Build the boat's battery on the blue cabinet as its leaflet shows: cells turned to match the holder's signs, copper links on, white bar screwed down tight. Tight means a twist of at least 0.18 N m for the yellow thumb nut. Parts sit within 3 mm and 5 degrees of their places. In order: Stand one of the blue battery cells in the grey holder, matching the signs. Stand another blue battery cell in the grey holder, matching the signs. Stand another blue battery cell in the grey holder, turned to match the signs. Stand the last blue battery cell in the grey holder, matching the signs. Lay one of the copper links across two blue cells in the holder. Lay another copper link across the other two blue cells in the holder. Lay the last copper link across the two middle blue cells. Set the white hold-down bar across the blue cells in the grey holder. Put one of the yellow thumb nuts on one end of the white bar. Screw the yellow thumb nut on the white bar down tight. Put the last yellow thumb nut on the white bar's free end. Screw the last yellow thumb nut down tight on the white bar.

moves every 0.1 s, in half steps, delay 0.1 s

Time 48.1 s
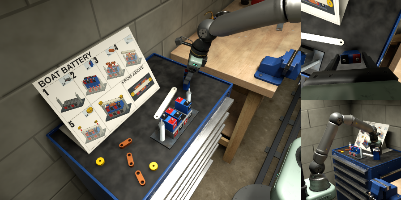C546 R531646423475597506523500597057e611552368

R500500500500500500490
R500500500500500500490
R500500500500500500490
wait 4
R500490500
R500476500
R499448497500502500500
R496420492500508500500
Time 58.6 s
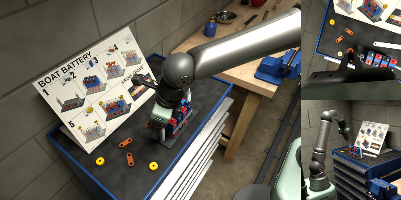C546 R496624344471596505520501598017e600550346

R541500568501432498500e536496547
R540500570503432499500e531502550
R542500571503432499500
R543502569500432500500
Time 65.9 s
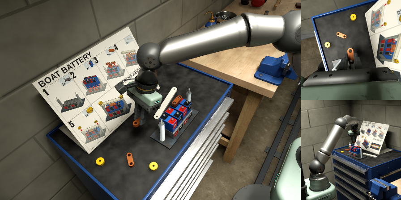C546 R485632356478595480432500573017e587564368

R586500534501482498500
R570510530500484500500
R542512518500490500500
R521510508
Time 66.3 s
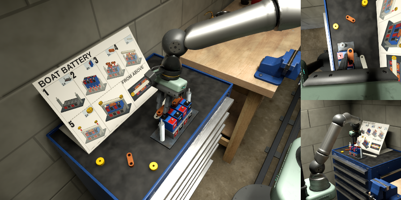C546 R503631364481596477422500563017e603556370

hold
hold
hold
hold
R500500500498498499500
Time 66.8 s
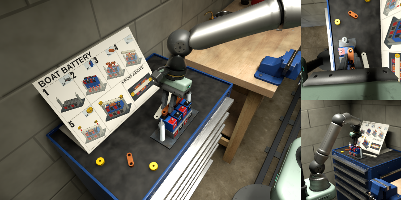C546 R506632365482596477421500562017e604555370

R499502502
R499506502499498502500
R500508500
R500510500
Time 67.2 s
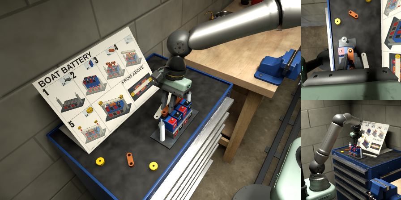C546 R506633365482595476421500561017e604556371

R498510499
R500510500
R500508500
R500506500
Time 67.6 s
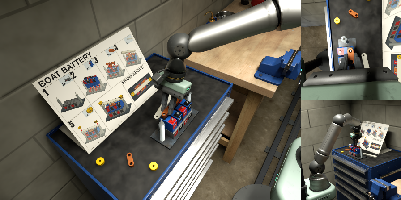C546 R506635365482595476421500561017e604556372

hold
hold
R500502500498500499510
R500502500498500499508
hold
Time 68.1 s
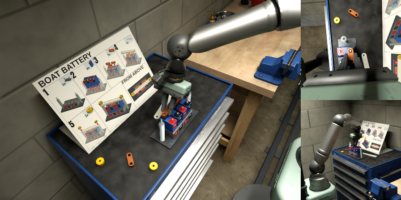C546 R506635365482595475421501561027e603557372

hold
hold
hold
R501492498
R499478497
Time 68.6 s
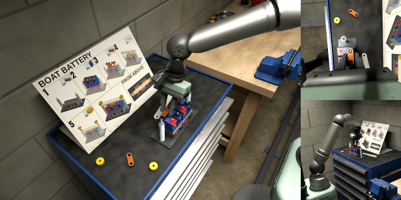C546 R506636365482595475421501561025e603557372

R489456489500506500500
R475442476500514500539
R453452455503524499500
R434476437503534499500
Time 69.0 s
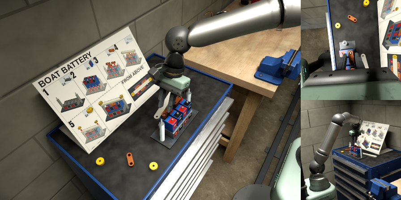C546 R503627362481595476424501565030e603555369

R423520426500540500500
R422556424500544500500
R420576423500544500500
R423582426502542501500
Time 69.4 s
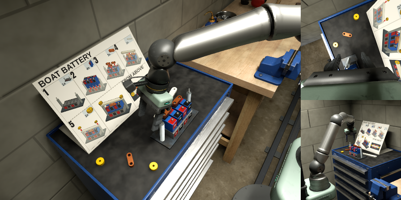C546 R487630347476596484446501584064e591559361

R437580440502534501500
R453572455501526503500
R475552476499514502500
R490528492499506502500
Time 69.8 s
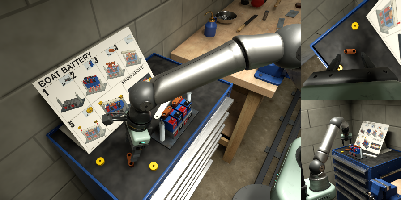C546 R473647333473596492470500595064e576567351

R497510501
hold
hold
hold
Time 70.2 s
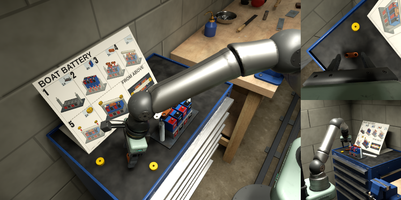C546 R472650332472596492473500596064e575568350

R502506501
R504514501
R503526503
R502534501
R500530500
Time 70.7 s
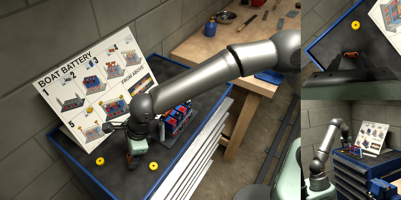C546 R473653332472596492472500596064e574569351

R498518499
hold
R500502500
R502500501498500499460
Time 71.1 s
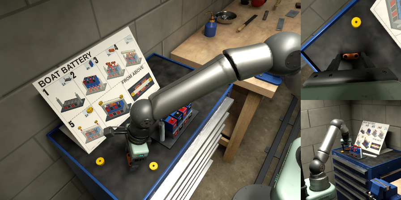C546 R472658332472596492472500596064e573570351

R500500500498500499460
R500500500500500500460
R500500500500500500490
R500500500500500500490
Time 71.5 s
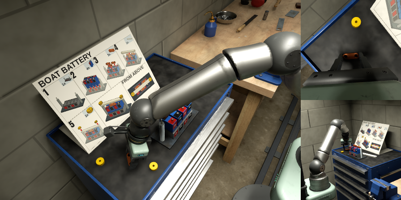C546 R473658332472596491472500596050e573570351

R500500500500500500490
R500500500
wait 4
R500492500
R500480500
R503454503
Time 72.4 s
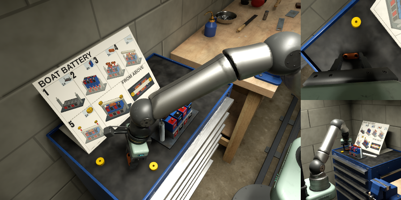C546 R473657332472596491472501596050e573570351

R510428508500504500500
R530412522500518500500
R553410537500532500500e566444495
R572410552500542500500
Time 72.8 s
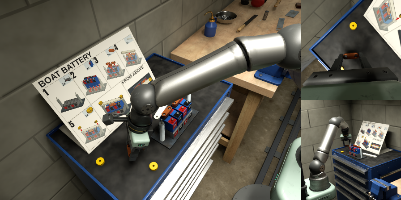C546 R476643335471596493478500598050e579564350

R583416563499550497500
R591434566499554497500
R590460568500554500500
R590486568500552500500
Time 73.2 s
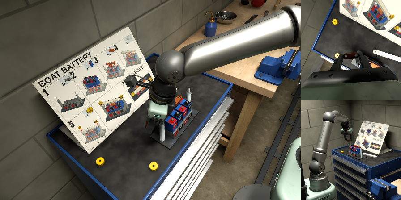C546 R493626348471596503515501599050e599550347

R589506565501552498500
R580528560501548498500
R565540548501538498500
R538536529501522498500
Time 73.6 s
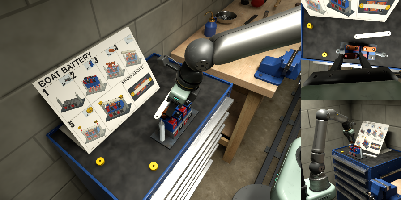C546 R514628364475596515554501584050e615544342

R517524513501510498500
hold
R500502500
hold
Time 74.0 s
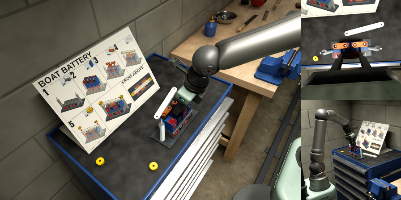C546 R518632366477596518561500580050e615544342

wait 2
R501500498499500502500
R500502500
R500506500
R500510500
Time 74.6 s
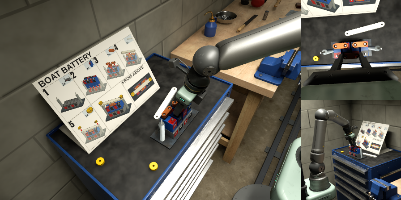C546 R518632366476596517560501580050e615544342

R500512500
R500510500
R500508500
R500506500
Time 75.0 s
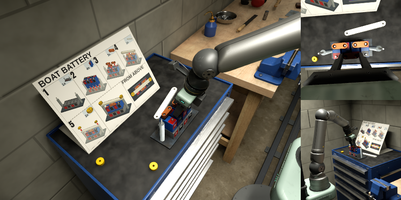C546 R518635366476596517560501580050e614544343

hold
hold
R500502500499500502510
R500502500499500502506
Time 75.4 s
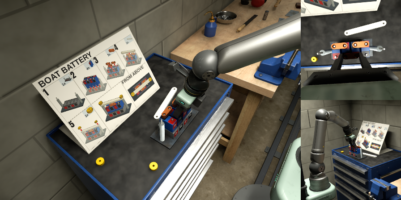C546 R517635366476596517560501580050e614544343

R500502500500500500500
hold
hold
hold
R500490500
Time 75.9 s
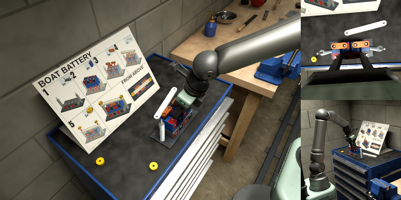C546 R518636366476595517560501580056e614544343

R499480502499502502500
R497468509494510504500
R492462521486520508500
R486474531477534511500
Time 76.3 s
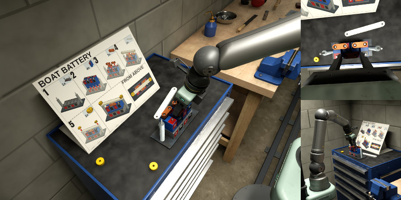C546 R517631367475595516563503577056e615544342

R483488541468546512481
R481498544464552510500
R483500545462554505500
R485500546462556499500
